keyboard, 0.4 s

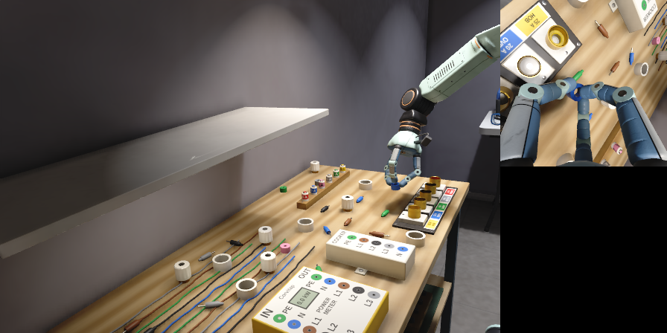R 389 413 1048, -40 82 -42, -90 -26 35, 13, tips 0 -20 146, 2 1 139, -19 10 146. Base. Camera 514, -3 30 95, 100 9 0

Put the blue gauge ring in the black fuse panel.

> d54 f14 s28 k1 q3 j5 x13
